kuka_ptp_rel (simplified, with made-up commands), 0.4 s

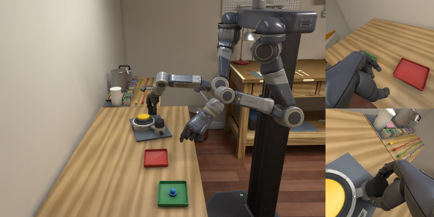R joints -52 38 66 77 -67 -75 62, 520 -228 78, 0 0 -100, 34 -94 0, 44, tips 15 17 124, 24 77 125, 6 76 125, -10 41 65, -21 40 58. L joints -38 -20 40 124 0 -64 60, 419 253 144, 33 -33 -88, -70 -71 0, 29, tips 15 -16 125, 15 -77 125, 6 -43 75, -10 -40 66, -21 -39 59. Torso joints 728. Base. Camera 629 1219 692, -11 -92 -39, -99 13 -3

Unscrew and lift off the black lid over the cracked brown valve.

R: PTP_REL {A1 1.18, A2 -14.85, A3 -1.24, A4 13.71, A5 41.13, A6 9.13, A7 -54.00}
R: GRIP(28.5)
R: SET_thumb({thumb_x -0.2, thumb_y 8.1, thumb_z -2.4})
R: SET_index({index_x 0.1, index_y -5.9, index_z -0.3})
R: SET_middle({middle_x -0.1, middle_y -4.6, middle_z -0.7})
R: SET_ring({ring_x 0.0, ring_y -0.1, ring_z -2.5})
R: SET_little({little_x 0.7, little_y 1.1, little_z -1.4})
L: PTP_REL {A1 -0.01, A2 0.10, A3 0.12, A4 -0.13, A5 0.09, A6 0.03, A7 -0.13}
